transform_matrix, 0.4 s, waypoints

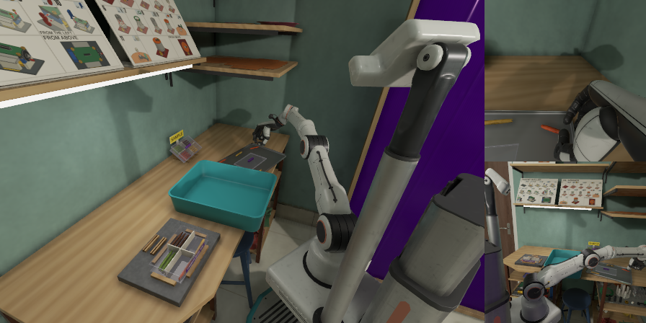R 831 -289 30, 4 39 -92, 99 -11 0, 2, tips 25 50 155, 26 84 157, 9 62 105, -14 57 94, -30 56 84. Base. Camera -177 585 652, 69 -52 -49, -58 -81 4
matrix: 0.101 0.994 0.039 0.831 0.916 -0.108 0.385 -0.289 0.387 -0.003 -0.922 0.030; gripper: 0.002; thumb: 0.025 0.050 0.155; index: 0.026 0.084 0.157; middle: 0.009 0.062 0.105; ring: -0.014 0.057 0.094; little: -0.030 0.056 0.084
base: 0.000 0.000 0.000

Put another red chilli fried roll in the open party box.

matrix: 0.033 0.999 0.011 0.835 0.922 -0.034 0.386 -0.288 0.387 -0.002 -0.922 0.008; thumb: 0.025 0.049 0.154; index: 0.025 0.083 0.157; little: -0.030 0.056 0.085
